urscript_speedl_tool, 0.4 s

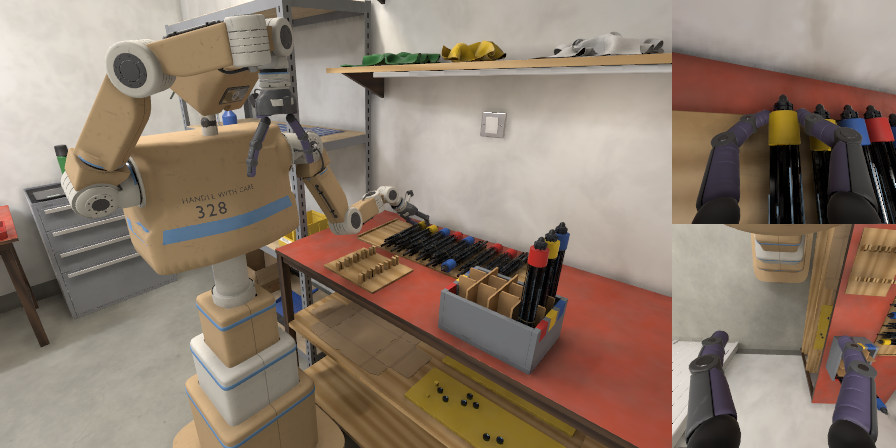R -120 179 770, 0 100 0, 74 0 67, 126, tips 0 -74 146, 0 74 147. L 343 616 1443, 69 67 28, 63 -36 -69, 26, tips 0 21 146, 0 -22 146. Base. Camera 1447, -1 39 92, 100 4 0

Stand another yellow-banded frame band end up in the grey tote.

speedl(in_tool([0.000, 0.000, 0.000, 0.00, 0.00, 0.00]), a=5) # right
rq_move(0) # right
set_thumb([0.000, 0.000, 0.000]) # right
set_index([0.000, 0.000, 0.000]) # right
speedl(in_tool([0.013, 0.008, -0.015, 0.14, 0.00, 0.12]), a=5) # left
rq_move(233) # left
set_thumb([0.000, 0.000, 0.000]) # left
set_index([0.000, 0.000, 0.000]) # left
set_base([0.000, 0.000, 0.000])
